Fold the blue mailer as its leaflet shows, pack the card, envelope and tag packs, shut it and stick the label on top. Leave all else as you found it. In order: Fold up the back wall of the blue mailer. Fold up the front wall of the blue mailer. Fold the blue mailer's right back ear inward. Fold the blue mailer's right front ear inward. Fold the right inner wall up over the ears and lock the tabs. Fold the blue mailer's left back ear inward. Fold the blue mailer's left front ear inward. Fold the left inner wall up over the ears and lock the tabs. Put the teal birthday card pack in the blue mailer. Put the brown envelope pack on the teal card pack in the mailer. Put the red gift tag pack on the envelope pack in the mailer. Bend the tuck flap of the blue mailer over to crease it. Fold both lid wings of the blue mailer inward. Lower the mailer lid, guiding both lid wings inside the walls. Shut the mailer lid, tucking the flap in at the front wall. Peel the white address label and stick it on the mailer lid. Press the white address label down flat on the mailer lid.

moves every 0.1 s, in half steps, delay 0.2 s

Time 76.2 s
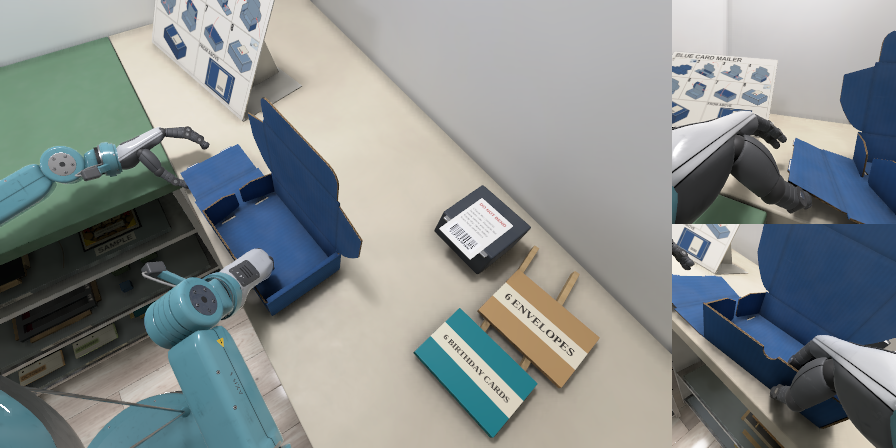C560 R469658313483596520573499569000t516538624i520550624m504548623e492623221 L433652374582556489467530410078t514500624i521407625m504407625e336632307

L504486501464468501500t503500501
L509486496464468501500
L518482490464468501500t504500500e558514472
L527480484464466501500t504500500e548506486
L533480479465466501500e546502495
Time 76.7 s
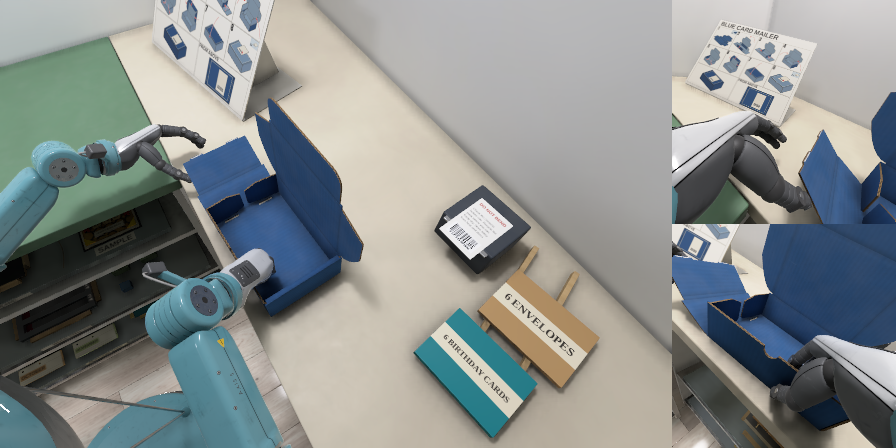C560 R469658313482596520573499569000t516538623i521550624m502548622e492624221 L435647374584553495497495400078t514499625i521407625m504407625e352640294

L540480474468468502500e549500498
L547482470472470504500t503501500e552498506
L554484465477470507500e553494510
L559488460481472508500e554490514
L563494457486472513500t500502500e556486515
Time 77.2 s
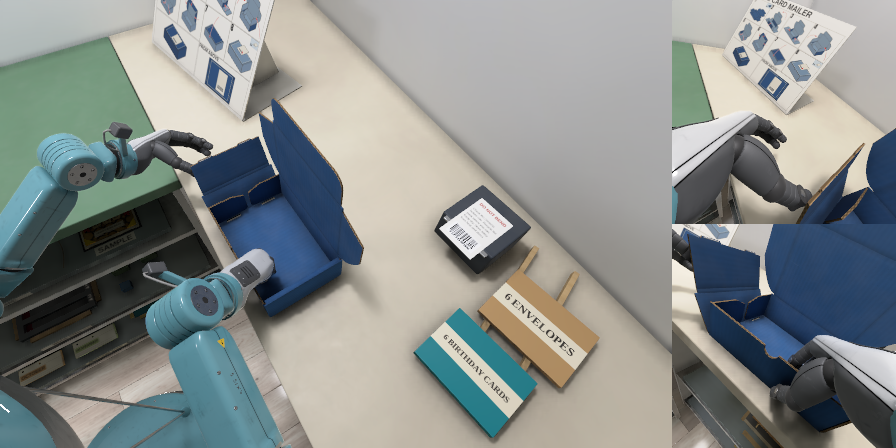C560 R469658313482596520573499568000t516538623i521550624m502548622e492624221 L446642367583556506526470408077t517499625i521407625m504407625e365639295

L561508459491472518500e556484517
L556526462498474521500e551484518
L547542468502478522500t498503499e542484518
L529538480501486516500t494504499e525490511
Lt491503499
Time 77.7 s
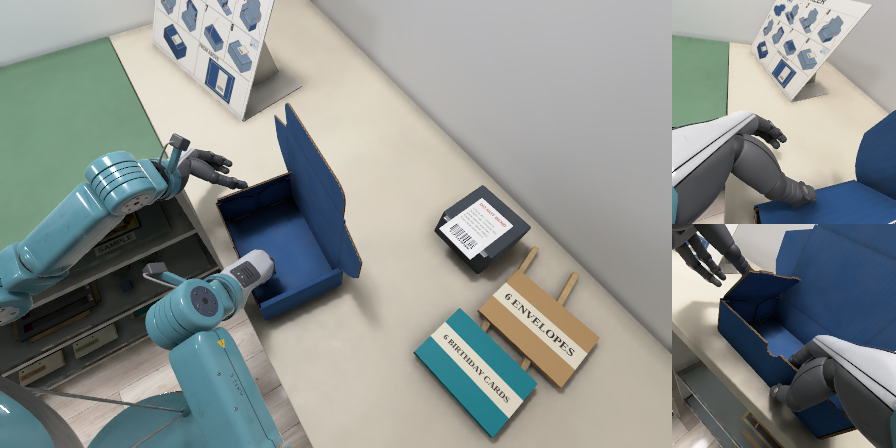C560 R469658312482596520573499568000t517538623i521551624m503546622e493624221 L460645357571567522552471420077t523499625i521407625m504407625e378635299

Lt490502499
Lt490501499
Lt490500500
L500508500501502504500t491499500
Lt491499500
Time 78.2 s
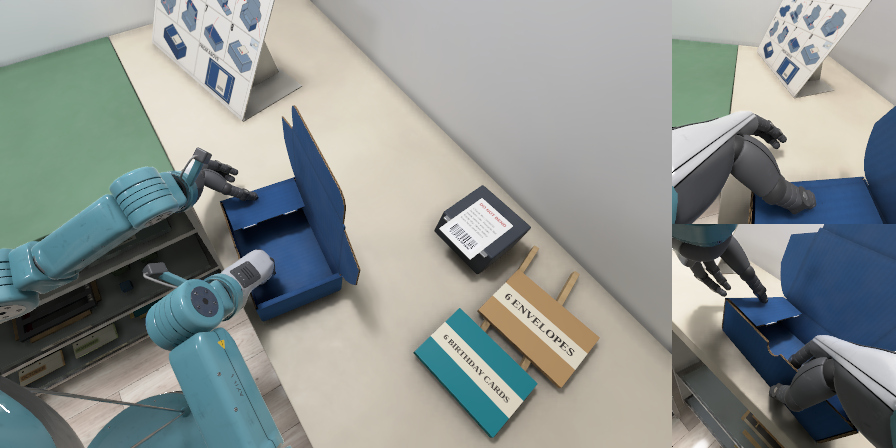C560 R469658312482596520573499568000t517538623i521551624m503546622e493624221 L461646356569569524555472421080t517502624i521407625m504407625e380635300

Lt492498500
hold
Lt493498499
Lt493498499
Lt493498499
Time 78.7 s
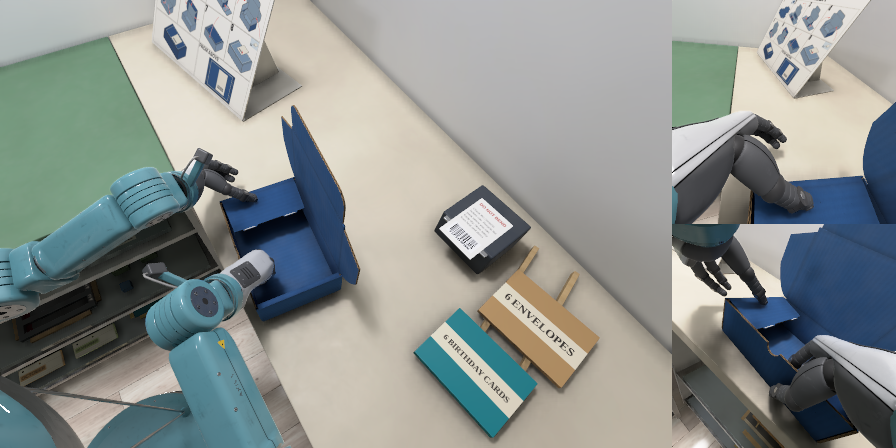C560 R469658312482596520573499568000t517538623i521551624m503546622e492624221 L461646356568569524555473421080t515501624i521407625m504407625e380635300

Lt494498500
Lt494498500
Lt495497500
L498510502
R498524498
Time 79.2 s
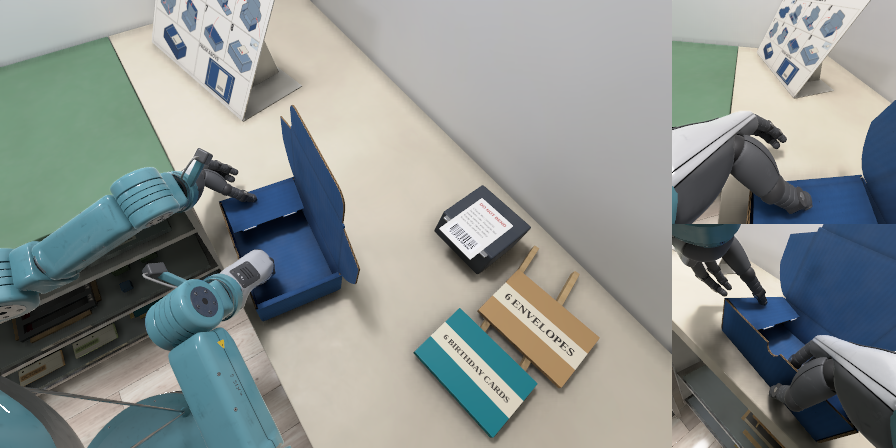C560 R469658312482596520573499568000t517538623i521551624m503546622e492624221 L461646356568569524555473421079t514500624i521407625m504407625e380635300

R498532498
L506506501498508502500e493498514
R497532496 L516500501498516502500t496498500e490492531
L524498499500522502500e487488539
L528502496500522500500t498500500e488486541
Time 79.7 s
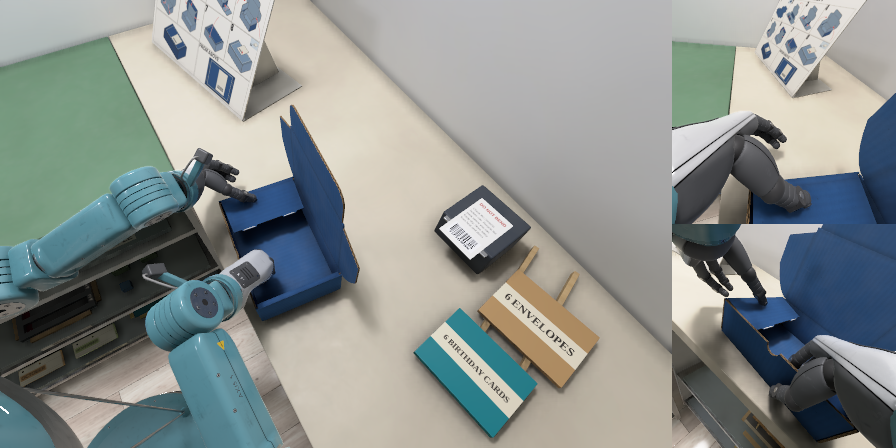C560 R469658313482596521573499568000t518538624i521551624m503546621e492624221 L462646356569569522553473419077t513498624i521407625m504407625e379634301

L529506494500520500500t499500500e492484540
L529506494500518500500t500501500e493482538
L529506500500516502500t501501500e499480537
L530508508502514502500e503478536
L531508512502512500500t502501500e507480527
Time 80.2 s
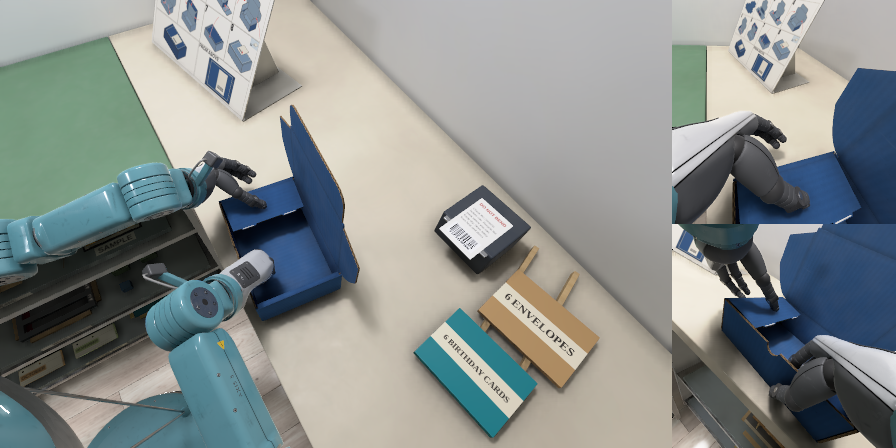C560 R469658313482596521573499568000t518538624i521551624m503546621e492624221 L469646354571570509538473411077t512499624i521407625m504407625e377630311

L529508515502510500500
L521506512502508500500
Lt501499500
hold
hold
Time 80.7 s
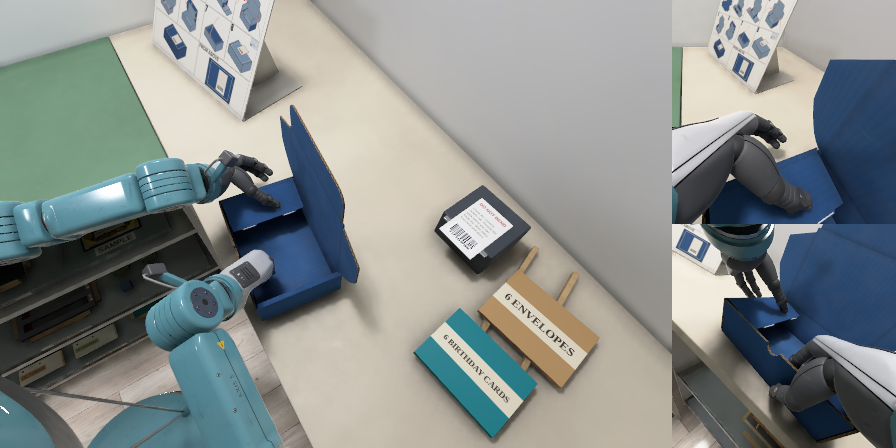C560 R469658313482596521573499568000t518538624i521551624m503546621e492624221 L476647356572569504529475408079t514501624i521407625m504407625e379626317

R497532495503508505500 L504504499502500502500t501497501i500501500m500501500
R496530493510518510500 L505504497t501492500i500507500m500507500
R496528491515524513500e484522473 L505504497502498502500t500488500i500511500m500511500
R494526491515524513500 L505506497t500491501i500505501m500502500
R492526491515524513500 L505506497502500500500t501478498i500513499m500506499
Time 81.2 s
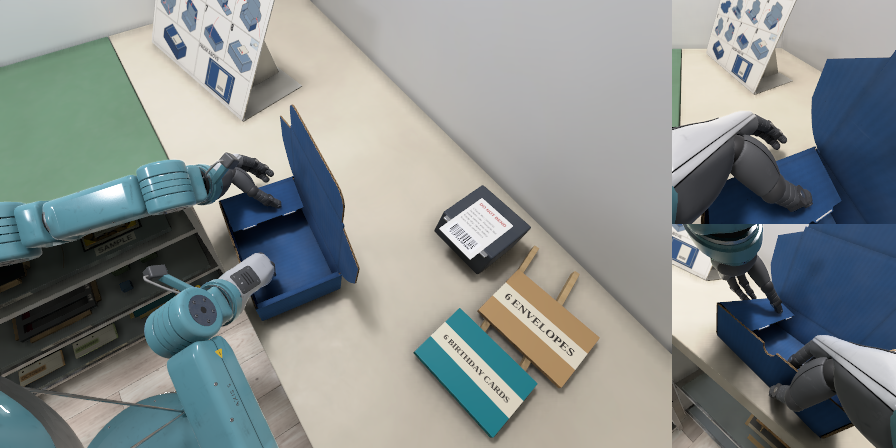C560 R469658312480594528578498562000t517538624i521550624m503546621e491625219 L476647355572570505529476407071t515497624i521411625m504411625e379626317

R492524489515524513500 L504504497504500499500t502466494i499521497m500511498
R492522489515524515500 L504504497504500501500t502464492i499522496m500513498
R492522491515524513500 L504506497t497509501i500492501m500499501
R495522493510516510500 Lt496521502i501484502
Lt495526502i501484501
